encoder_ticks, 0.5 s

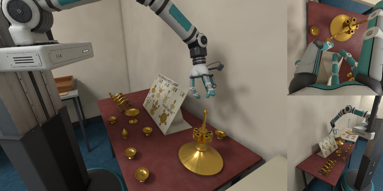R joints -19 68 64 -27 52 -132, 718 133 264, 10 -35 -93, -97 17 -16, 25, tips 0 -21 147, 111 -36 131, 12 16 146, -12 17 146, -111 -36 131. Torso joints 898. Base. Camera 540 -506 544, -15 91 -40, 99 14 -7
1831,2819,2780,1741,2643,546,25,0,-21,147,111,-36,131,12,16,146,-12,17,146,-111,-36,131,898,0,0,2048

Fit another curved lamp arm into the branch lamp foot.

1740,2634,2931,1744,2650,542,26,0,-21,147,114,-36,128,12,17,146,-12,16,146,-113,-37,129,898,0,0,2048
